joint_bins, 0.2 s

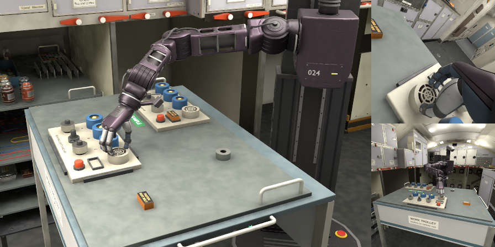R joints 54 82 -60 77 63 -52 42, 473 -566 864, 3 -1 -100, 79 -61 2, 38, tips 12 13 104, 20 64 105, 6 64 104, -9 34 55, -18 33 50. Torso joints 586. Base. Camera 1550 -218 1438, -90 -14 -41, -15 99 0

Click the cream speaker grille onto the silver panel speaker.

131 130 130 132 128 123 128 125 128 128 128 128 129 128 128 129 128 128 128 128 128 128 128 128 128 128 128
